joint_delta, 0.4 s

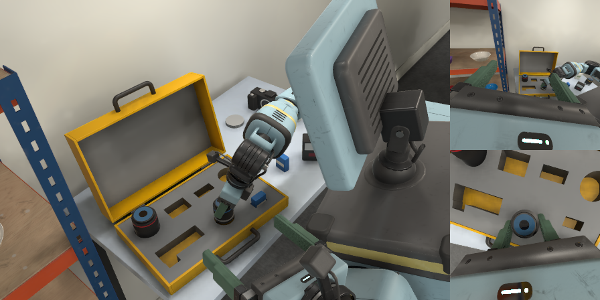R joints 103 25 -91 116 -116 85 81, 455 -45 86, 41 8 -91, 18 -98 0, 52. L joints 74 81 44 143 115 -90 -140, 178 299 488, 91 -40 -9, -41 -90 -17, 110. Torso joints 489. Base. Camera -10 612 961, 42 -63 -65, -87 -49 -8

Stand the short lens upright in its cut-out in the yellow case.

R481497485495476491503490 B500500500
